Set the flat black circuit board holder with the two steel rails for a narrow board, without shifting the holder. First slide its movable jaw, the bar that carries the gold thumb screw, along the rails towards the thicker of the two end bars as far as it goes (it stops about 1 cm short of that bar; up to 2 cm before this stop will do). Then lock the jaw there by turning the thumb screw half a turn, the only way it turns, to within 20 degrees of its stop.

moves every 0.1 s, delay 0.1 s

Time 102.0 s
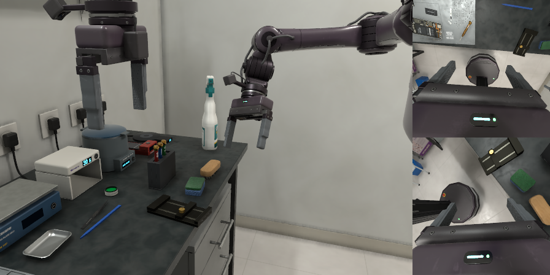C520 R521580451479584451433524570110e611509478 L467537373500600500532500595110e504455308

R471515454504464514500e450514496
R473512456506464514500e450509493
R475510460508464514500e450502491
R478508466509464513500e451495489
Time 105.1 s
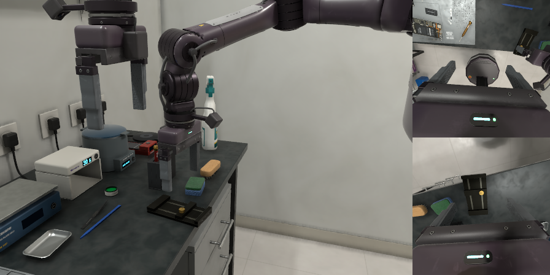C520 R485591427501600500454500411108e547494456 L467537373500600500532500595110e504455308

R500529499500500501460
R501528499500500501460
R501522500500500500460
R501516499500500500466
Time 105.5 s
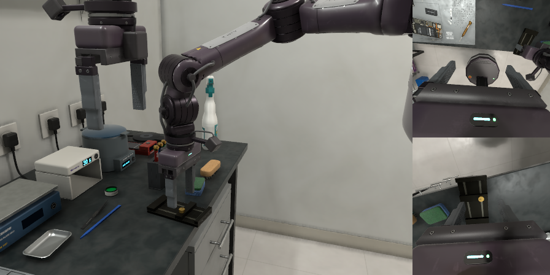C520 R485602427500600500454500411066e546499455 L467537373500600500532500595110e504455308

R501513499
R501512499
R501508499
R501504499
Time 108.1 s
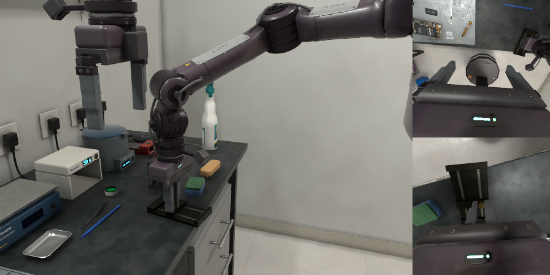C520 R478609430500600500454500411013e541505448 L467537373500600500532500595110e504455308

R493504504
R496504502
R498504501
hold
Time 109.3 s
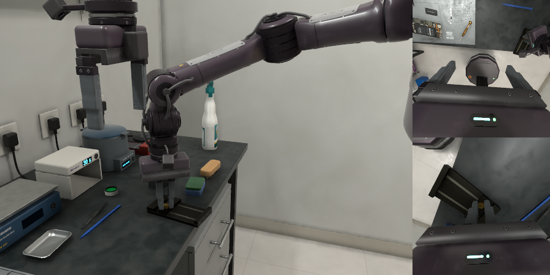C520 R475609432500600500401500490013e541511447 L467537373500600500532500595110e504456308

R501504499500552500500
R501504499500552500500
R501504499500553501500
R501504499500553501500
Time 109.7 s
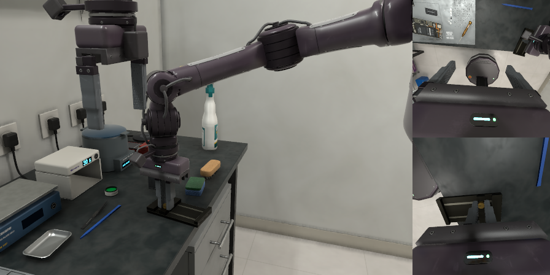C520 R475609432500600500422500563013e543516447 L467536373500600500532500595110e504455308

R501504499500553500500
R501504499499553500500e499508495
R501504499499553500500
R501504499500552500500
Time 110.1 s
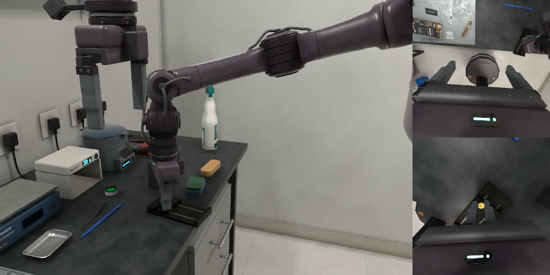C520 R475609432500600500490500599013e544519446 L467536373500600500532500595110e504456308

R501504499500551500500
R501504499500541500500
R501504499500528501500
R501504499500515501500
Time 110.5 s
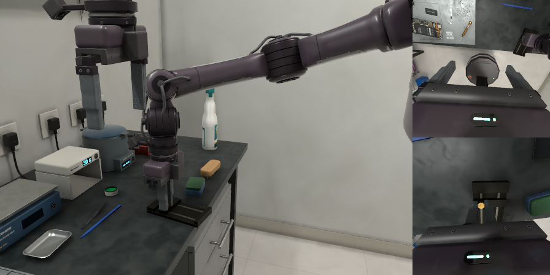C520 R475609432500600500548500588013e545522446 L467536373500600500532500595110e504456308

R501504499500506500500
hold
hold
R501501499500500500510
R501499499500500500517
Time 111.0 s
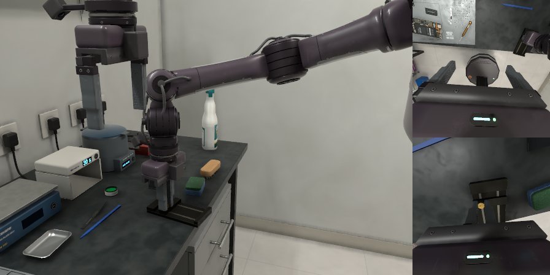C520 R475609432500600500552500585013e545522446 L467536373500600500532500595110e504456308

R501498499
hold
hold
R502497500500500500540
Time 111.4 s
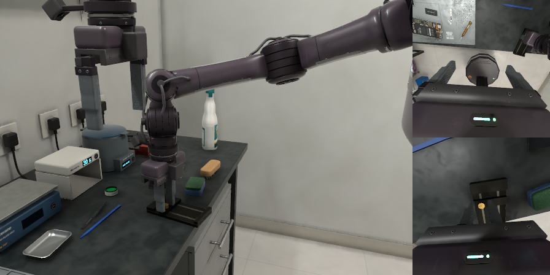C520 R475609432500600500552500585030e545522446 L467537373500600500532500595110e504455308

R502489500500500500540e497492501
R501479499500500501536e496484505
R502469499e496479507
R503462498e496475507
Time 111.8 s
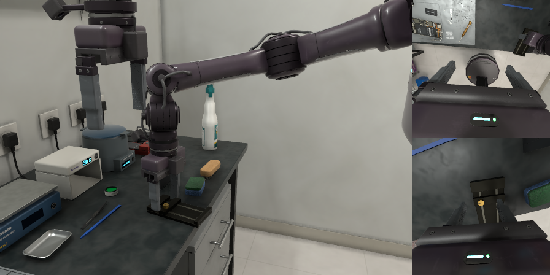C520 R475603432500600500552500585070e545516449 L467536373500600500532500595110e504455308

R505462498e496470507
R506465498e497470506
R506473499e498476504
R506482499e498483502
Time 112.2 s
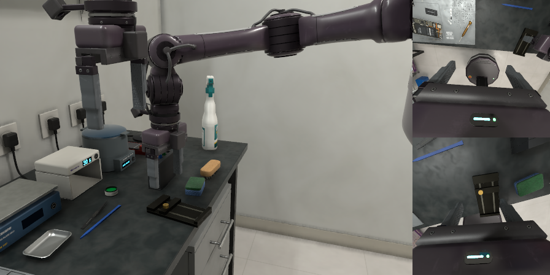C520 R476589431499600500552500585080e546507453 L467536373500600500532500595110e504455308

R504491499500500499500
hold
R501499499
hold
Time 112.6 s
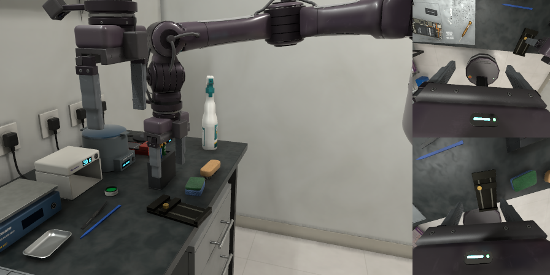C520 R478584432500600500552500585080e546502454 L467537373500600500532500595110e504455308

hold
hold
hold
hold
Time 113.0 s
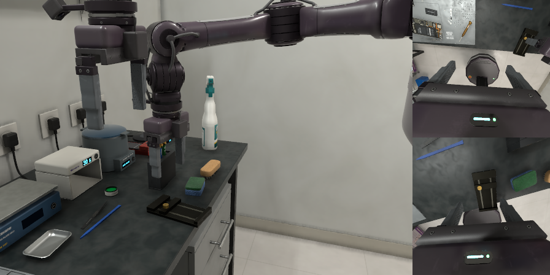C520 R478584431500600500552500585080e546502454 L467537373500600500532500595110e504455308

hold
hold
hold
hold
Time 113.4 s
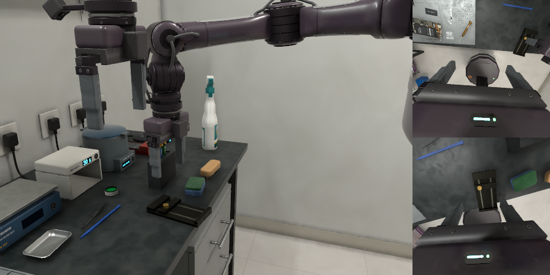C520 R478584431500600500552500585080e546502454 L467537373500600500532500595110e504455308

done
